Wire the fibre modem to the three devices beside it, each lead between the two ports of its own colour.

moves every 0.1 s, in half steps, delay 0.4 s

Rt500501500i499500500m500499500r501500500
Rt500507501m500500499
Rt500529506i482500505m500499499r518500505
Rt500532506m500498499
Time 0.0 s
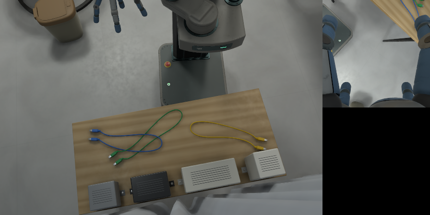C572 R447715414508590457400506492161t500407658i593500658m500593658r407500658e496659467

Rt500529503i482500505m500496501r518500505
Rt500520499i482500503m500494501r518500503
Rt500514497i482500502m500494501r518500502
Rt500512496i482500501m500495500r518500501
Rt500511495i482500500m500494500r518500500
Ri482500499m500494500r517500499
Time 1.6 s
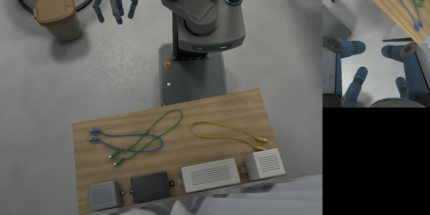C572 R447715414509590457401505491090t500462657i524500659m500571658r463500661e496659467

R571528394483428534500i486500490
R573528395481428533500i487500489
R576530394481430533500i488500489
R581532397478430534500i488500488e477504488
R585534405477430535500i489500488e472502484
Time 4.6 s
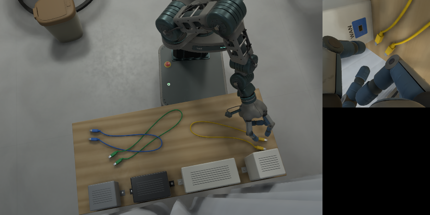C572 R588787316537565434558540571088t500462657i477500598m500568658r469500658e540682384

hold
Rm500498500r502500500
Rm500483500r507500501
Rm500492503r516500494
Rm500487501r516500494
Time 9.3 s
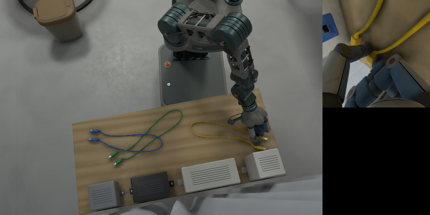C572 R593801316542571443555530578011t500474662i478500596m500503649r516500625e545690376

hold
Rt500496499
Rt500496499r504500494
Rt500496499m500502501
Rt500496499i499500502
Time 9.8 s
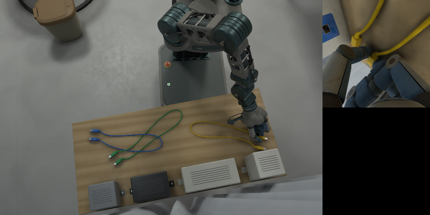C572 R593801316542571443555531578009t500475661i478500596m500503649r516500625e545690376

Rt500495500
Rt500493500
Rt500493500
Rt500492500
Rt500492500
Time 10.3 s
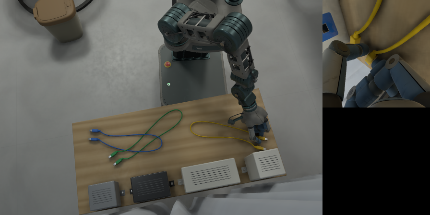C572 R593801317542571443555530578014t500469660i477500595m500502649r517500625e545690376

Rt500491500
hold
Ri499500503r508500487
R497488501
R497468501r508500487
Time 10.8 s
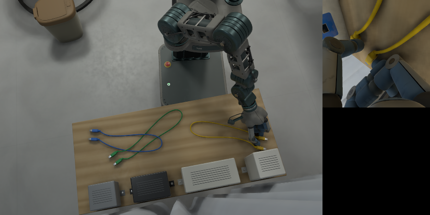C572 R593801317542571443555530578026t500457660i477500595m500502649r517500625e545690376

R498450499t500503500r507500487
R500448500t500506499
R500464500t500507498
R500484500t500505498r507500487
Rt500503499
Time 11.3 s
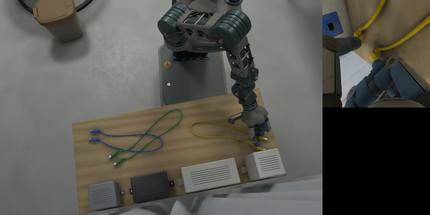C572 R593797317542571443555530578032t500452660i478500595m500503650r517500623e543688377

hold
hold
Rm500493497
Rt500501500
hold
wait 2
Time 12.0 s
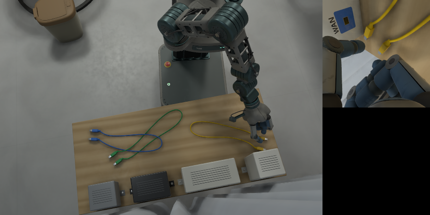C572 R593791317541571443555530578024t500460658i478500595m500503650r517500623e540682379

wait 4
R503520507489500502500i499500502r504500494
R504540512478498505500e545546515
R507546512478496505500r504500494
R502540504486498503500r504500494
R499530497
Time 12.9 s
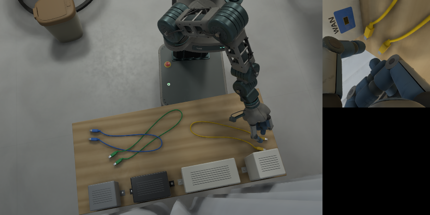C572 R593791317541571443555530578017t500461658i478500595m500497647r517500623e540682379

R499522497497500501500
R499512497
R500504500
hold
hold
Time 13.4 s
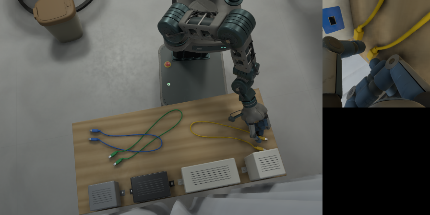C572 R594801318540564435553542574017t500461658i478500594m500497647r517500623e549693380

Rt500504502
Ri499500502
hold
Rt500504502
hold
Rt500504501
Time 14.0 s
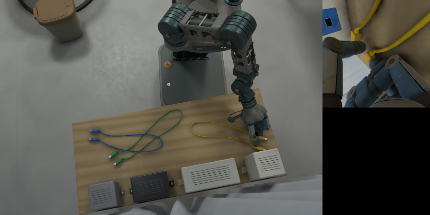C572 R593802317540564435553542574015t500463659i477500594m500497647r517500623e550694380

Rt500504501i499500501
Rt500505501
Rt500505500
Rt500506500m500499500
Rt500507499
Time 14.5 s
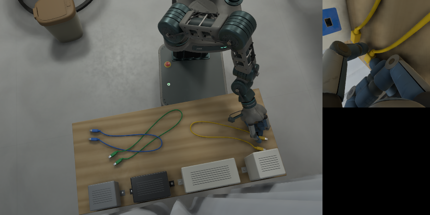C572 R593802317540564435553542574009t500468662i477500594m500497647r517500623e550694380

Rm500498499
Ri499500502m500497498
R499488502m500496497
R498464506502502497500m500495496
R493446507508508488500
R483444508516516475500
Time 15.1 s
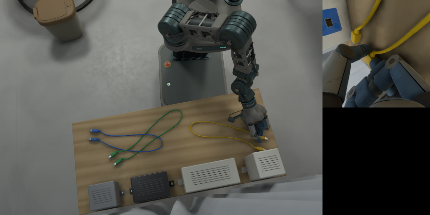C572 R593802317540564434553542574005t500473663i477500594m500497647r517500623e550694380

R471454505523522465500
R460464503526526460500
R453474498528526461500
R449482498528524461500
R446490496529524462500
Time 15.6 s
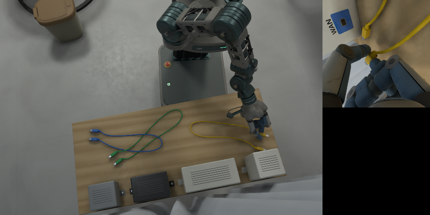C572 R591792319543564436563530572005t500473663i477500594m500497647r517500623e544686383

R445496493529524462500
R446498491531524463500
R445500493531524463500
R443500492533524464500
R444498490533524464500
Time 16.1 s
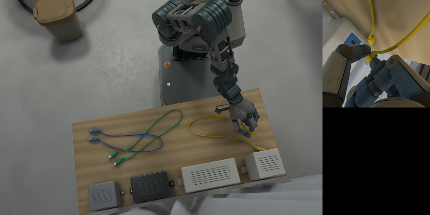C572 R579786319551563441581488557005t500473663i477500594m500497647r517500623e528680381

R445498489534522465500e430516490
R444498487533522467500
R442498486533522467500
R444500483536522466500
R448502478538522467500
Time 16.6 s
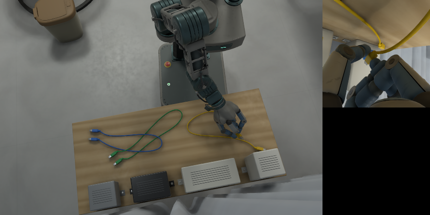C572 R565786317558561446581448529005t500473663i477500594m500497647r517500623e511682377

R450502470537522469500
R462508463535520472500
R473514457531518475500
R486516460523512484500
R497514467510506492500
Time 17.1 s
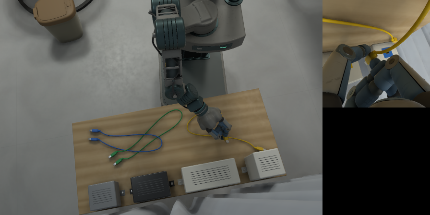C572 R551786313565558452563423492005t500473663i477500594m500497647r517500623e495686374

R501508479
R501504491
hold
hold
hold
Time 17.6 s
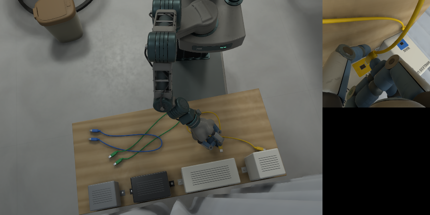C572 R546789304569557456549418471005t500473663i477500594m500497647r517500623e489693366

R499502487500496496500
R495504475500492493500
R495506468500492493500
R497504472499494494500
R500502478
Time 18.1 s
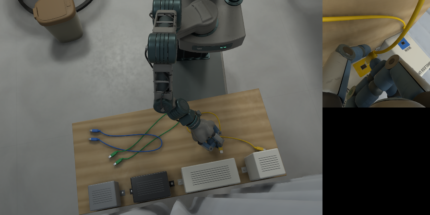C572 R546789303570557456548418471005t500473663i477500594m500497647r517500623e489694365

R502502482
R501500487
R502500489500500500500
R502500494
hold
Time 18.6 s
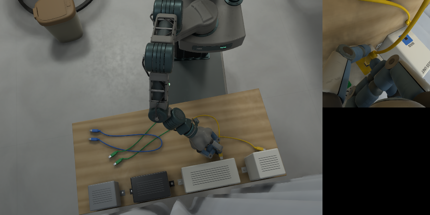C572 R545790296574553459546415474005t500473663i477500594m500497647r517500623e486701360

R500500496
hold
hold
Rt500512495m500500501
Rt500512496
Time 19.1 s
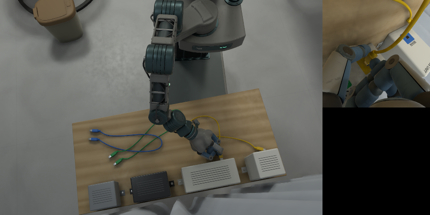C572 R546790295574553460546415473005t500473663i477500594m500497647r517500623e487702359

Rt500512495m500499500
Rt500512495m500497499
hold
Rt500512495
hold
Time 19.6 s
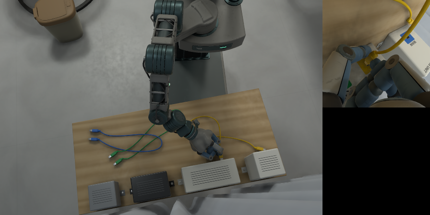C572 R546790295574553460546415473004t500475662i477500594m500498648r517500623e487702359

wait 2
R501502491
R501502487
R500502486
R500502493
hold
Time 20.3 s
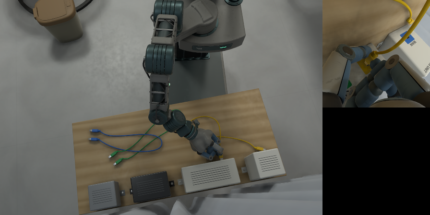C572 R546790295574553460546415473004t500475662i477500594m500498648r517500623e487702359

hold
R500500496502500494500
R500500493502500489500
R497502493503500488500
R498502496501500491500
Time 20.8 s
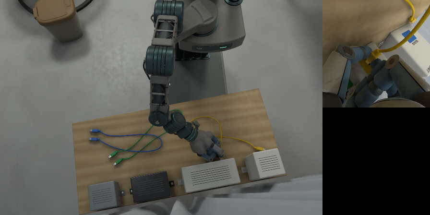C572 R546790293574553459546415473005t500476661i477500594m500500650r517500623e487703358

R499500497498500499500
R502498497497500508500
R507498497497500515500
R507498497495500518500
R505498496495500518500m500497498r503500495
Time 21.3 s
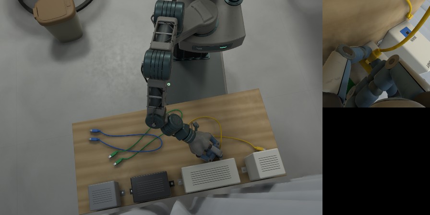C572 R545791292578548460540413472005t500476661i477500594m500500650r517500623e485707357

R504496498497498515500t500510496
R502498497498498506500t500509497m500496498
R502500497499498497500
R500500496502500489500m500494496
R500502496503500488500m500494496r502500496
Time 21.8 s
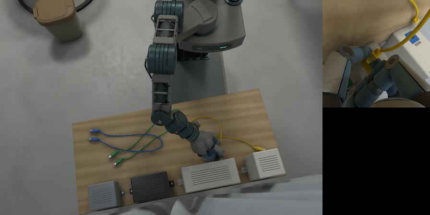C572 R546791292571557458550418474005t500477661i477500594m500501650r517500623e488701359

hold
hold
R500500496
hold
hold
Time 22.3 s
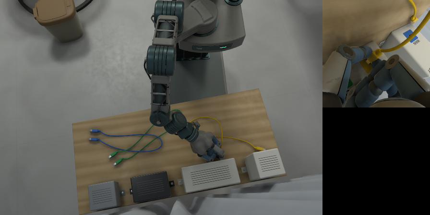C572 R546790292574554459546416473006t500477661i477500594m500502650r517500623e488702358

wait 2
Rt500496499
hold
Rt500496499r501500497
R500500496501498498500t500496499m500498499r501500498
Rt500496499m500500501
Rt500496499m500501501
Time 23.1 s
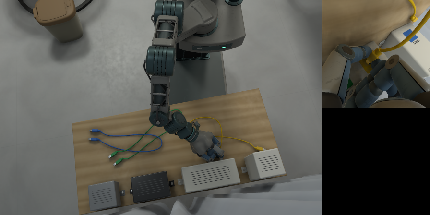C572 R546790292574553459546415473007t500474661i477500594m500500649r517500623e487702358

Rt500496499m500497498
Rt500494499
Rt500493500r501500498
Rt500495501
hold
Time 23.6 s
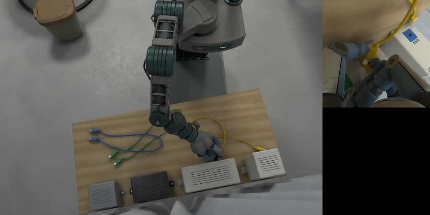C572 R546790292574553459546415473013t500467660i477500594m500498649r517500624e487703358

hold
R501500506i499500504
R502498518
R504498527t500503500
R503500528t500505499
R501500520t500506498
